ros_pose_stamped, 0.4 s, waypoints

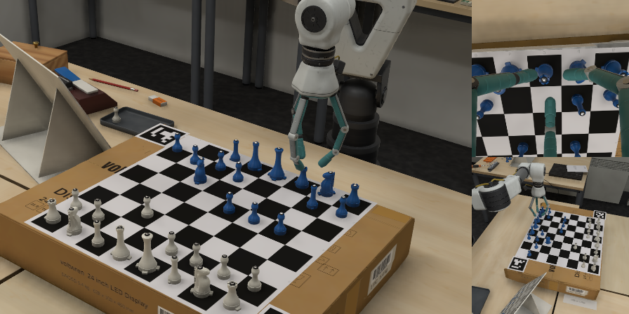R 551 40 164, 0 0 -100, 69 73 0, 39, tips 0 -26 199, 22 13 199, -22 13 199. Base. Camera 1760 398 815, -82 -35 -46, -41 91 4
pose: {position: {x: 0.5513, y: 0.0401, z: 0.1640}, orientation: {x: -0.370, y: -0.929, z: -0.001, w: 0.003}}
gripper: {position: 0.0386}
thumb: {thumb_x: 0.0000, thumb_y: -0.0258, thumb_z: 0.1990}
index: {index_x: 0.0220, index_y: 0.0127, index_z: 0.1993}
middle: {middle_x: -0.0225, middle_y: 0.0128, middle_z: 0.1995}
base: {forward: 0.0000, left: 0.0000, turn_left: 0.000}

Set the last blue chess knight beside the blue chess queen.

pose: {position: {x: 0.5578, y: 0.0848, z: 0.1798}, orientation: {x: -0.445, y: -0.895, z: -0.001, w: 0.003}}
gripper: {position: 0.0398}
thumb: {thumb_x: 0.0000, thumb_y: -0.0261, thumb_z: 0.1990}
index: {index_x: 0.0224, index_y: 0.0127, index_z: 0.1993}
middle: {middle_x: -0.0233, middle_y: 0.0128, middle_z: 0.1994}
